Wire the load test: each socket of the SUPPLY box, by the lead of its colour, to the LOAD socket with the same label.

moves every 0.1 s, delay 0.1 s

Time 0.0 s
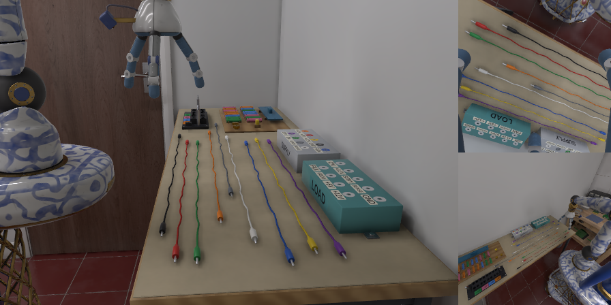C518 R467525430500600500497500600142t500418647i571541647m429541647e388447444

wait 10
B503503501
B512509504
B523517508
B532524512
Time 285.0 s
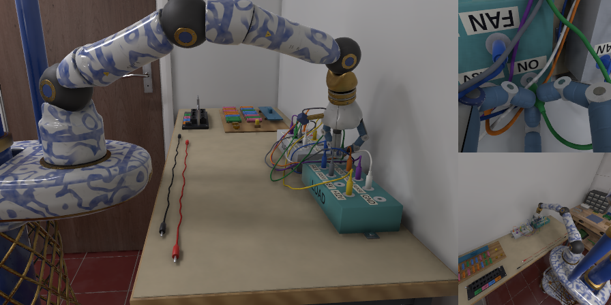C518 R569572467517594530548466581006t500492630i512504634m488504634e480497434

Rt500502499i487496492m512496492
R500500500t500504498i485494490m515494490
R500501500t500505497i485494489m515494489
R500504500
R500505500i484494489m516494489
R500506500
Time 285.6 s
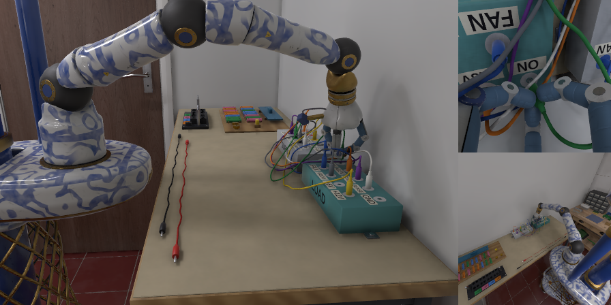C518 R569572467517594530548466581006t500493630i512504634m488504634e480497434

hold
hold
hold
Rt500503498i486494490m514494490
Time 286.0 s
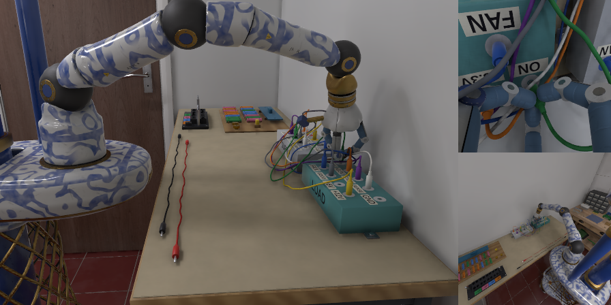C518 R569573467517594530547466581005t500493630i512505634m488504634e480498434

R500500500t500498501i492498494m508498494
R500497500t500493502i500502497m500502497
R500494501t500491503i502504499m497504499
R500491502t500492503i502504499m497505499
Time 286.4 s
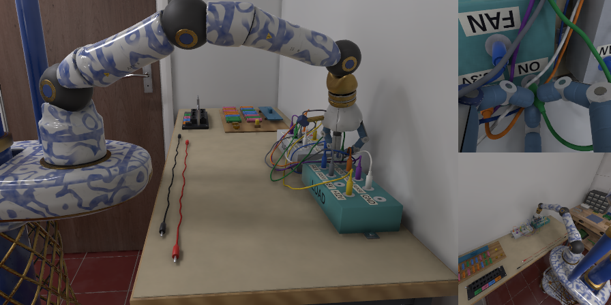C518 R569573467517594530548466581009t500489631i513505633m488505633e480497434

R501490501t500501502i499502500m501502500
R501492500t500505501i499500500m500501500
R501494500t500506500i500499500
Rt500505499i501500500
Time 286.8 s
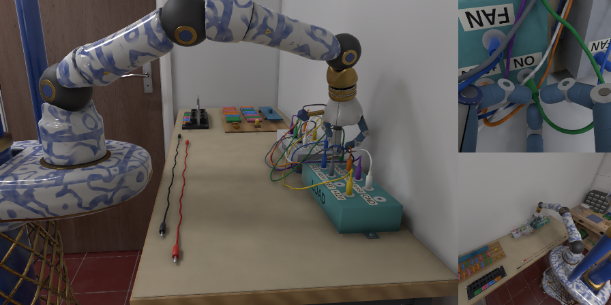C518 R569570468517594530548466581011t500489633i513508633m488507632e479496435

Rt500505499
Rt500505500
Rt500505500
Rt500505500
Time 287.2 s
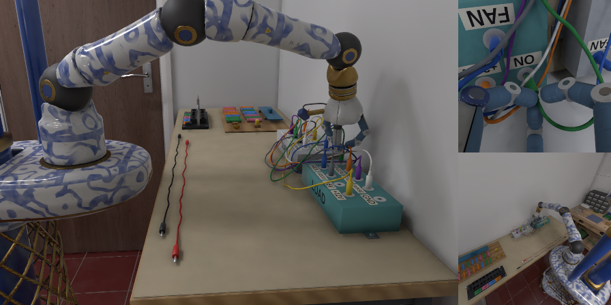C518 R569569468517594530548466581007t500495633i514508633m488507632e479496435

Rt500501499i499499499m501499500
R500503501t500503497i494497497m505497497
R500507502t500506494i490494494m509494494
R500509501t500508494i489494493m511493493
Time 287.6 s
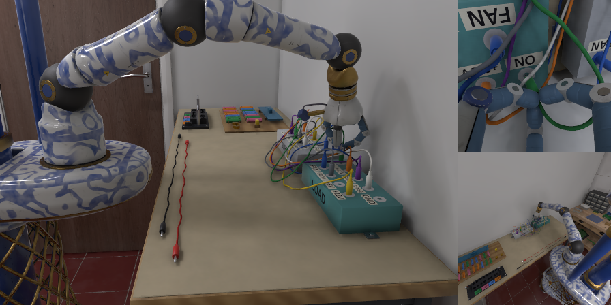C518 R569570468517594530547466581002t500498631i511506631m490506631e479496435

R500509501
R500511501
R501514502
R501517502
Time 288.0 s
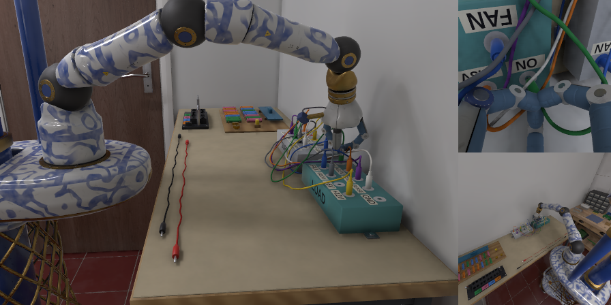C518 R569572467518594530547465581000t500500629i509506630m492506630e480497435

R501519502m508494495
hold
hold
R502510503t500500501i495496498m505496498
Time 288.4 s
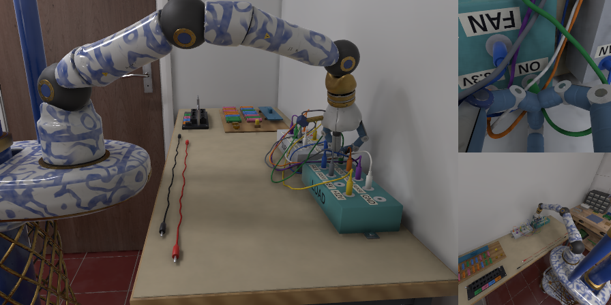C518 R569573467518594530547465581000t500500628i509506629m491506629e480498434

R502505503t500491503i500499501m500499501
R502500503t500485504i504501503m496501503
R501495503t500485505i504503504m496502504
R500494501t500487505
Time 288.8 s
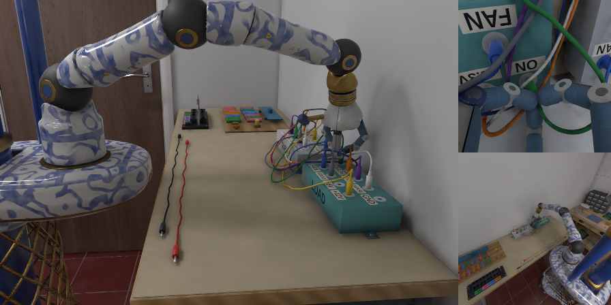C518 R569572468517594530547466581006t500491629i511506631m490506631e480497435

R500494500t500491503i502501501m497502502
Rm497502501
Rt500497501
Rt500499501
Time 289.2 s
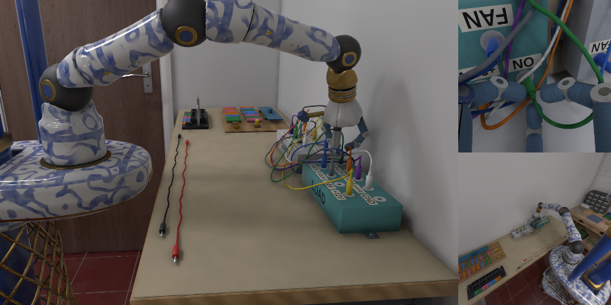C518 R569571468517594530548466581017t500481633i513507633m487507633e480496435

hold
R499497499t500498499i503502500m494504500e500502496
R493489499498499501500t500494499i506504500m490506500e495493497
R484480497496497502500t500493499i505503500m490506500
R470471491492495502500m495503500
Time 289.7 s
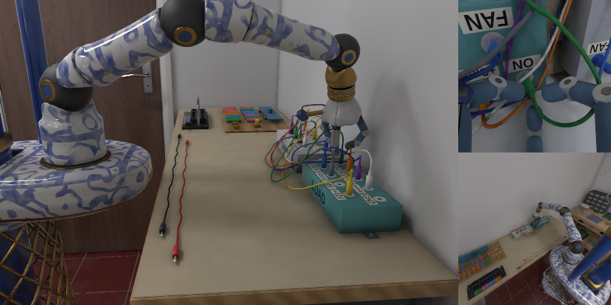C518 R568569468517594529547466581023t500479633i516509633m483510633e479495434

R459467483489493503500m501500500
R453471476488492504500t500500499m503498500
R452480472487492504500t500503500
R452486467487492504500t500504500
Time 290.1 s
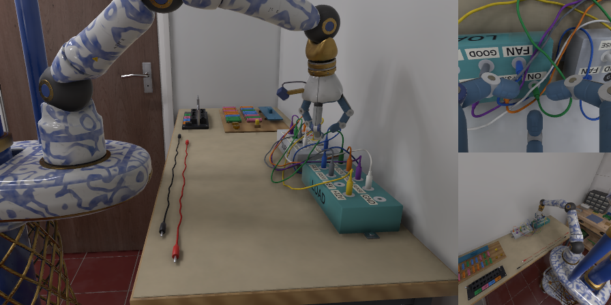C518 R553557461513598517541480589032t500474632i519511633m479512633e467479433

R452490465487492505500
R453494464487492505500
R453498463487492505500
R452502463488492504500e467480502
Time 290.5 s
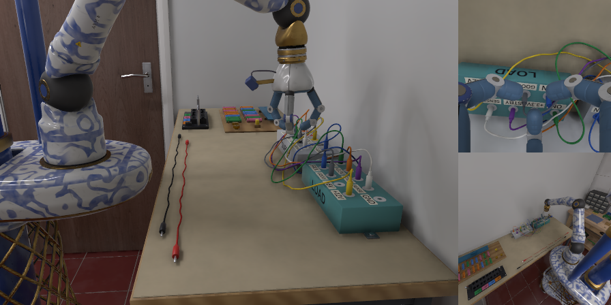C518 R533553446507600499530499595028t500478632i519511633m481511633e452466432

R453505463488493504500
R453509463488493504500
R454512464487493504500
R455515464488493504500
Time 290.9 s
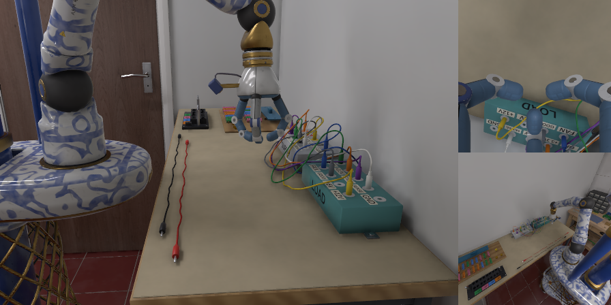C518 R513555429504598482520517597028t500478632i519511633m481511633e438457435

R456518465488493504500
R456521466488493504500
R457524467488493503500
R458527468489493503500
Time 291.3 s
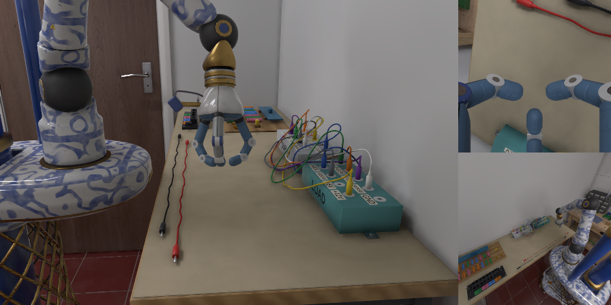C518 R494563413503594465508535593028t500478632i519511633m481511633e430453440

R461530470489494503500
R470532477490495503500e513508483
R481532486492495503500e519513477
R491528493494496501500
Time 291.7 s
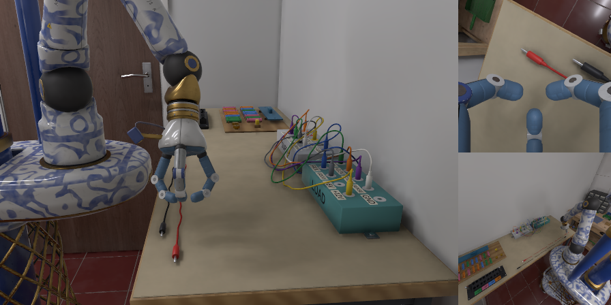C518 R478575400503587451498549587028t500478632i519511633m481511633e431454437

R497521498496498500500
R500512501
hold
R500500500
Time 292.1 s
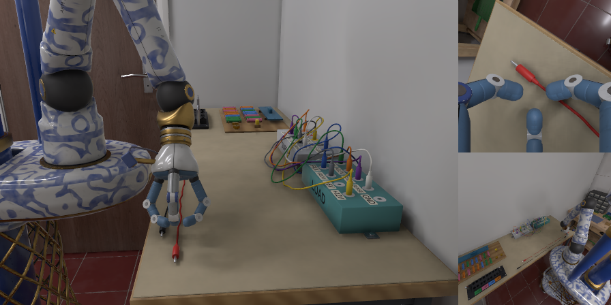C518 R476585398504584446494554584028t500478632i519511633m481511633e438459430

hold
hold
hold
R500501497
R500503493499500501500
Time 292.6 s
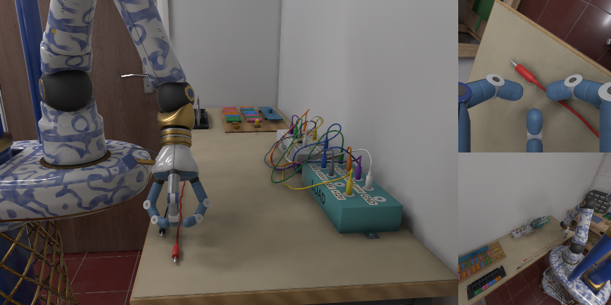C518 R476585398504584446494554584028t500478632i519511633m481511633e438459430

R501505489499499501500
R501507486
R501508485
R501508486500499500500
